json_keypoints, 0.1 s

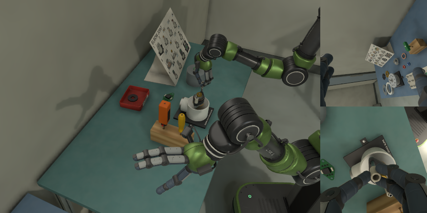R 505 -321 1007, -6 6 -100, -67 73 9, 5, tips 0 -12 144, 12 12 146, -12 9 146. L 717 391 1312, 92 25 -32, -31 -8 -95, 126, tips 0 75 145, 12 -74 147, -12 -74 147. Base. Camera 696 751 1888, 1 -72 -70, -100 -1 0
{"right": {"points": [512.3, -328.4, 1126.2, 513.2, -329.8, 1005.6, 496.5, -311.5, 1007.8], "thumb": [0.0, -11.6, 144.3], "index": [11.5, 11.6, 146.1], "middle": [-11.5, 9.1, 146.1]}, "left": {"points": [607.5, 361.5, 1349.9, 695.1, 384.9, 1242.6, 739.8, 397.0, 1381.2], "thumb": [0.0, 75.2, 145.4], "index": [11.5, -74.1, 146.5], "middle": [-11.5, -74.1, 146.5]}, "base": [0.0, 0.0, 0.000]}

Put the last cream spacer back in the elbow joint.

{"right": {"points": [515.6, -329.9, 1118.4, 512.1, -328.6, 998.0, 498.7, -313.9, 1000.2], "thumb": [0.0, -3.5, 140.8], "index": [11.5, 4.1, 142.9], "middle": [-11.5, 3.2, 143.7]}, "left": {"points": [607.3, 361.4, 1350.2, 694.9, 384.8, 1242.9, 739.6, 396.8, 1381.4]}, "base": [0.1, -0.3, -0.001]}
